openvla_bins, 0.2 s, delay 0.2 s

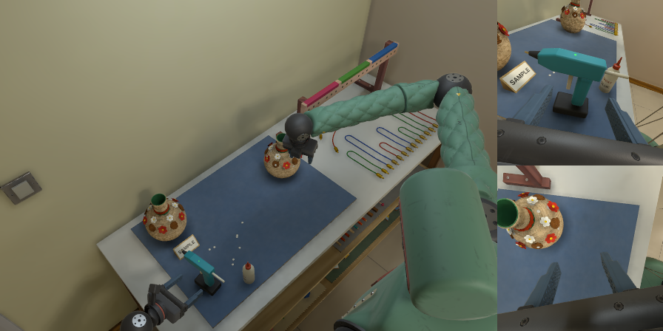R 191 -30 1404, 16 44 88, 89 32 -32, 60. L -190 383 1227, 58 -33 75, 80 43 -43, 78. Base. Camera 2083, -4 -66 -75

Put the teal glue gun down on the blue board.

done
